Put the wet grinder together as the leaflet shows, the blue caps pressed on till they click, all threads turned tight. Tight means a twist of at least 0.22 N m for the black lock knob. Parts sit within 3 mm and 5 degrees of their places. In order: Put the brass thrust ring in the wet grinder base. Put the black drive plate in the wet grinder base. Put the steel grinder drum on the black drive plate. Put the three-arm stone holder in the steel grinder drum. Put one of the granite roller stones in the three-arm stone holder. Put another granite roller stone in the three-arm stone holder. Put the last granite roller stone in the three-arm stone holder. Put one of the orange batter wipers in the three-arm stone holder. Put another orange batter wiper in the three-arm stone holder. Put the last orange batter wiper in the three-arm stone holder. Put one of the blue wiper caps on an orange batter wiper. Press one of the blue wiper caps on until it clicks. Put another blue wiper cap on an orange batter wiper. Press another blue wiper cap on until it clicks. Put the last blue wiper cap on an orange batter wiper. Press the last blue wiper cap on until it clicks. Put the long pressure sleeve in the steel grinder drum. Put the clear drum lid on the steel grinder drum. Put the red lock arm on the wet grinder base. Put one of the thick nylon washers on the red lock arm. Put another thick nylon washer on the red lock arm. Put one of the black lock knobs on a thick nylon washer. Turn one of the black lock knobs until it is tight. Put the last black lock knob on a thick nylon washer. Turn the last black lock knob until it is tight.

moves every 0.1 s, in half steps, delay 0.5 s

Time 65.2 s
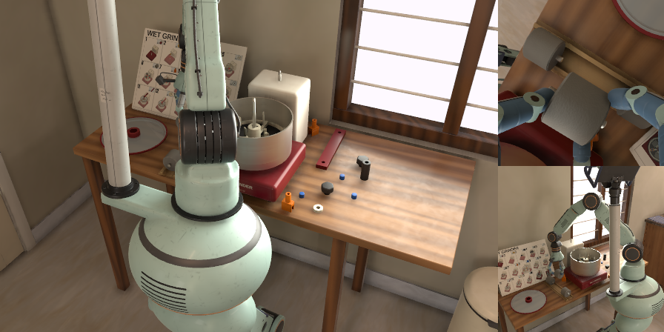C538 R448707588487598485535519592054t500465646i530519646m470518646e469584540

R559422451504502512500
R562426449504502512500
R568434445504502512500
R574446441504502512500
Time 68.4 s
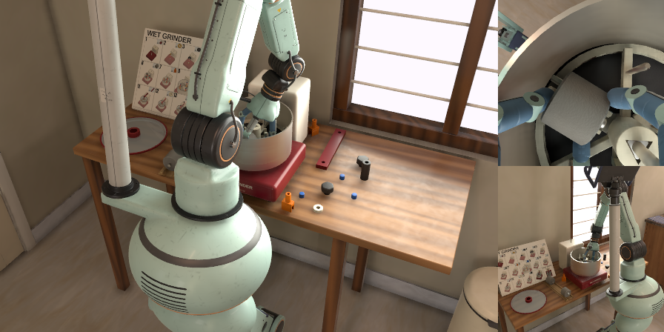C538 R495705548459591494535522591054t500465646i531518646m470518646e498571516

Rt500499500i500500501m500500501
Rt500497500i502501500m498501500
hold
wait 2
Ri501501500
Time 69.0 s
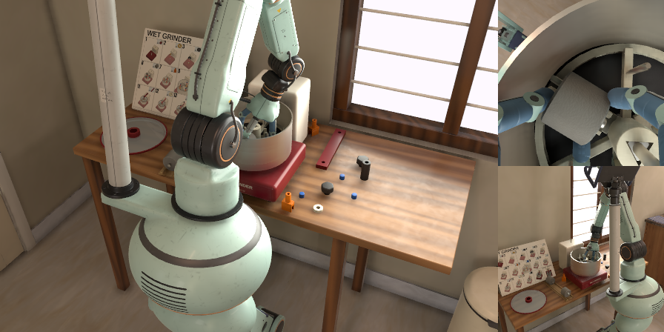C538 R495705548459591494535522591055t500464646i531519646m470518646e498571517

Rt500497500
hold
Rt500496500
hold
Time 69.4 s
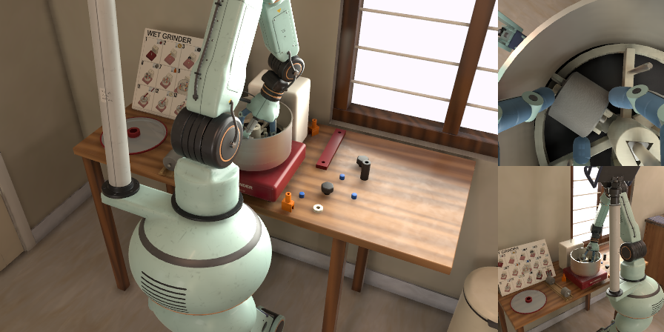C538 R495705548459591494535522591058t500464646i532519646m468519646e499571517

Rt500496500
hold
hold
Ri501501500
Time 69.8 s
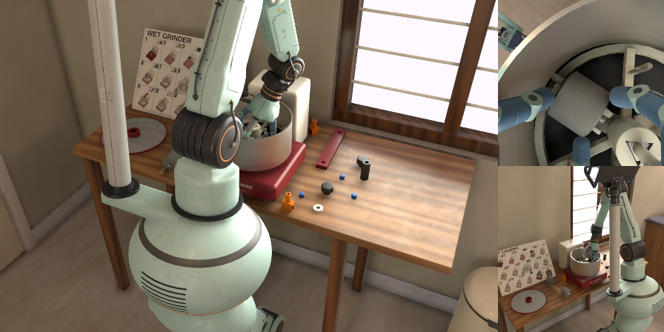C538 R495705548459591494535522591059t500463646i533519646m468519646e499571517

hold
hold
hold
hold
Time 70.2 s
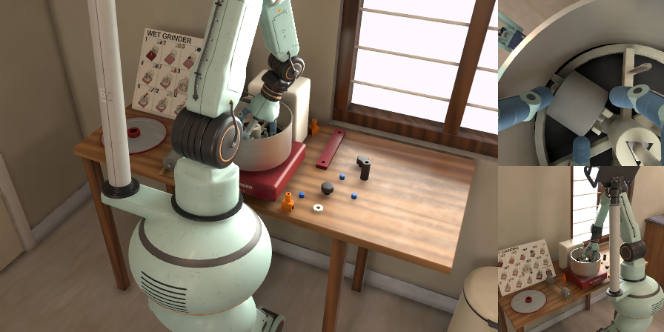C538 R495705548459591494535522591060t500462646i533519646m468519646e499571517

hold
Rt500497501
hold
hold
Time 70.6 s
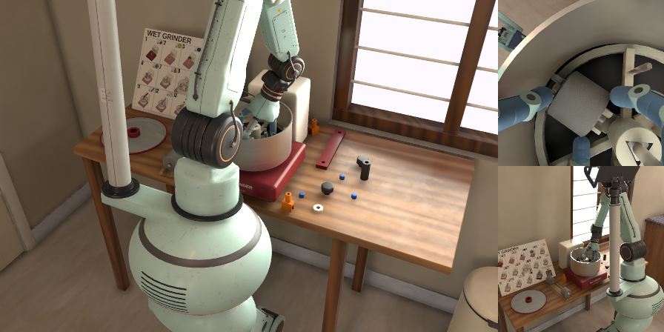C538 R495705548459591494535522591060t500462646i534520646m468519646e499571517

Ri499500500
hold
Rt500498500
hold
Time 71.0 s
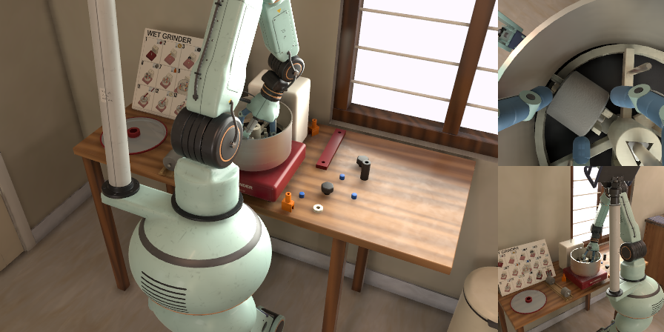C538 R495705548459591494535522591061t500461646i534520646m468519646e499571517

hold
hold
hold
Rt500498499
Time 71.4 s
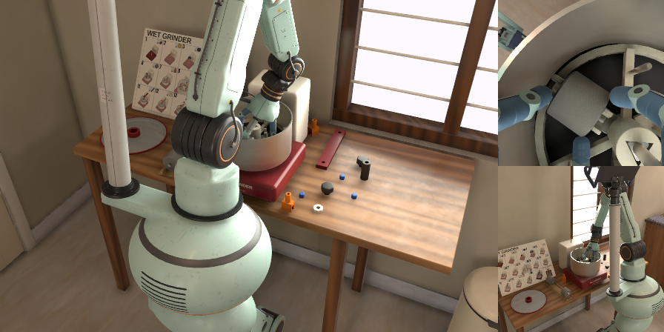C538 R495705548459591494535522591061t500461646i533520646m468519646e499571517

Rt500499499
hold
hold
hold
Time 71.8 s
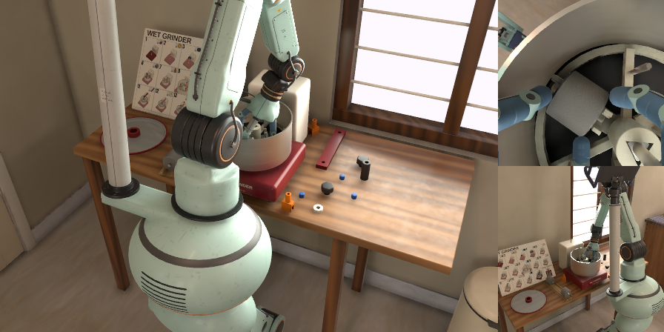C538 R495705548459591494535522591060t500461646i533520646m468519646e499571517

Rt500497501
Ri500500501
hold
hold
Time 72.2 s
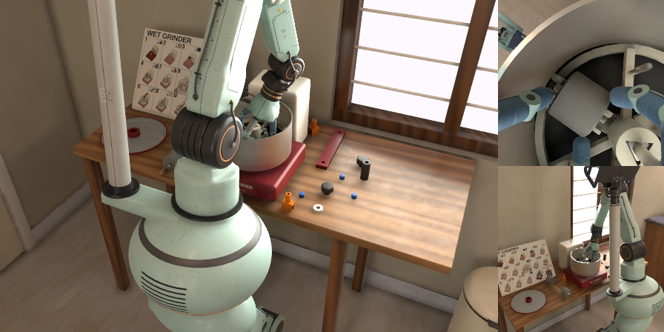C538 R495705548459591494535522591059t500462645i533520646m468519646e499571517

Ri500499500
hold
hold
Ri500500499
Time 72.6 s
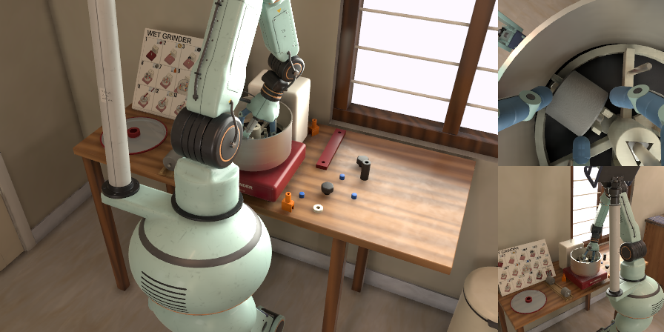C538 R495705548459591494535522591060t500461646i533520646m468519646e499571517

hold
hold
hold
Ri500501500
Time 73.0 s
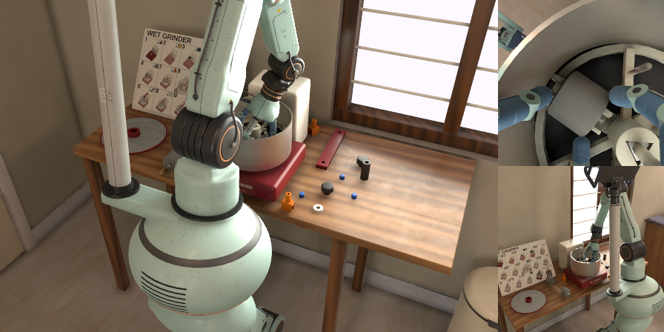C538 R495705548459591494535522591060t500461646i533519647m468519646e499571517

Rt500499500
hold
hold
R501468498
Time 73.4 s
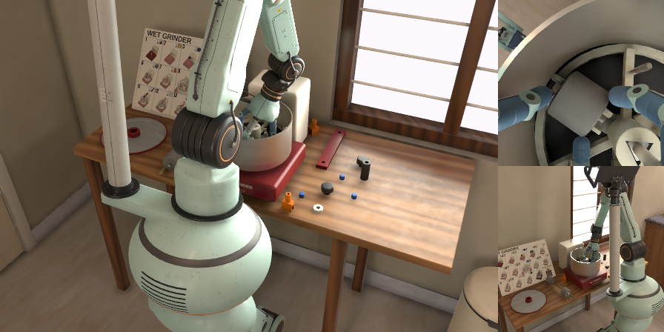C538 R495705548459591494535522591060t500461646i533519646m468519646e499571517

R501432498i501501500
R498408499
R495400502t500496500i504502500m495503500
R487398505499500497500i504502501
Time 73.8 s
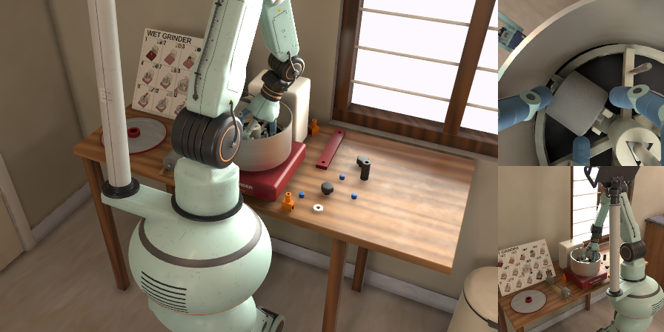C538 R495705548459591494535522591060t500462646i533519646m468519646e499571517

R474406511497500497500m495502501
R449424520498498495500t500498501i502501501
R424450527497498490500
R409484532496498488500i501500500
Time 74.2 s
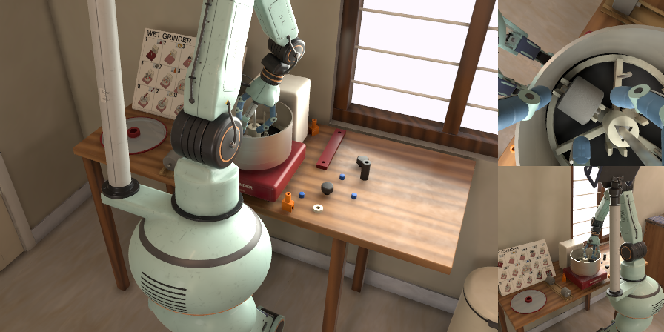C538 R495689548459591495536521591061t500460646i533520646m468519646e493565507

R404512534496496488500
R406534535496496490500
R411546533496496490500
R414552532496496488500
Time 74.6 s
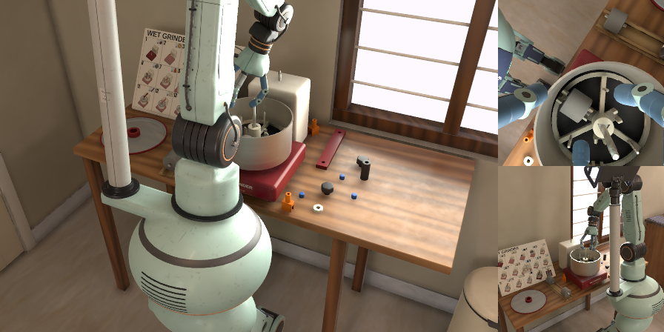C538 R487671552464593494536520591071t500456646i537522647m462522647e483559493

R414558530496496488500
R418566527496498488500
R422572527496498490500
R432580524497498490500
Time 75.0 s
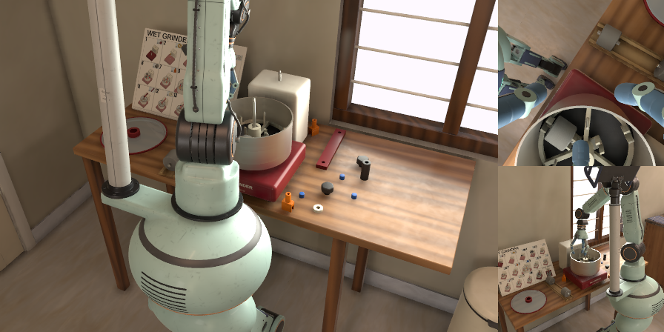C538 R467674559473596489536520591072t500456647i538522647m462522647e480560495

R444588520499498493500
R462590515500498496500
R477590508
R488574504501500498500
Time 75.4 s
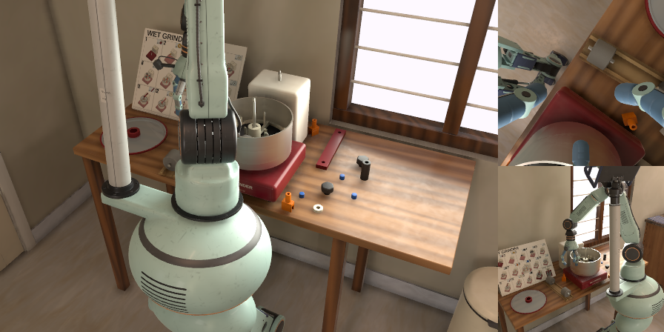C538 R449688565484598485535520591072t500456647i538522647m462522647e475565511

R496554500
R498528499
hold
hold
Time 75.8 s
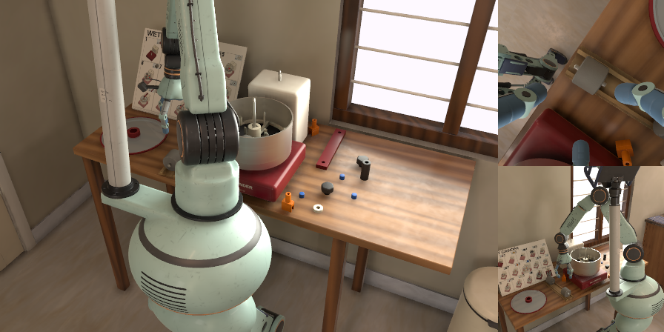C538 R438706569489598483535520592072t500456647i538522647m462522647e466574528

R500526500
R500550500
R501552503499500502500
R502542501
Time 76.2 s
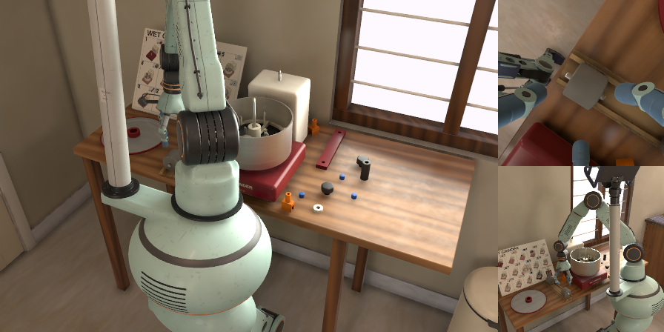C538 R437716569490598483535519592072t500456647i538522647m462522647e462581536

R500534500
R498530499
R500528500
R500524500
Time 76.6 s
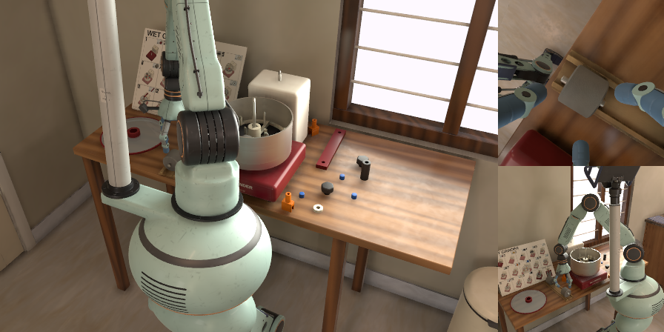C538 R437723569490598483535519592072t500456647i538522647m462522647e461585539

R500516500
hold
hold
Rt500506500i495497500m505497500
